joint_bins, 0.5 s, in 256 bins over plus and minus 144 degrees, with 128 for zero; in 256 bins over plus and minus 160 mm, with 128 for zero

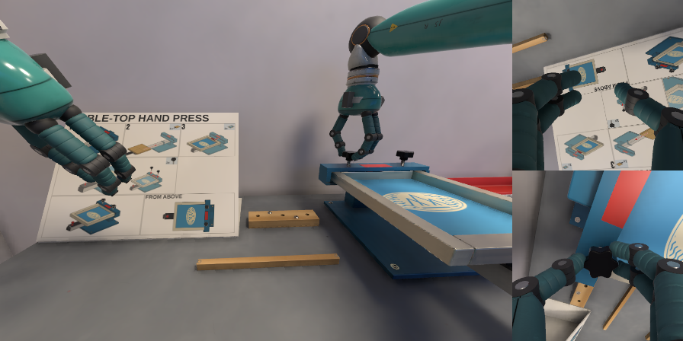R joints 90 50 -60 61 -95 98 5, 603 -259 992, 0 0 -100, -91 -41 0, 25, tips 0 -21 145, 12 20 146, -12 23 146. L joints 65 71 -42 135 68 -87 -37, 432 192 996, 45 -11 -88, 36 93 7, 34, tips 0 26 145, 12 -25 146, -12 -25 146. Torso joints 473. Base. Camera 202 -6 1070, 96 -5 -29, -5 -100 0

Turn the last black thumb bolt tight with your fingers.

128 128 129 128 127 128 184 19 128 128 128 128 128 128 128 128 128 128 128 128 128 128 128 128 69 128 128 128 128 128 128 128 128 128 128 128 128 128
